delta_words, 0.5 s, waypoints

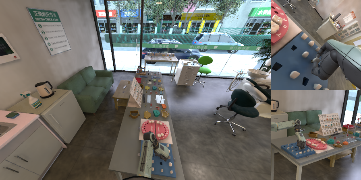R 218 923 303, -4 98 -20, 98 0 -18, 3, tips 22 39 129, 24 69 130, 8 52 82, -13 48 73. Base. Head 5 36. Camera 939, 0 59 81, 100 0 0

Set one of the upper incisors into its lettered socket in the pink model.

R left 10 up 37 away 32 ccw 18 tipleft 1 close 3t501507497i501495498m500501494r500502495 B500500500
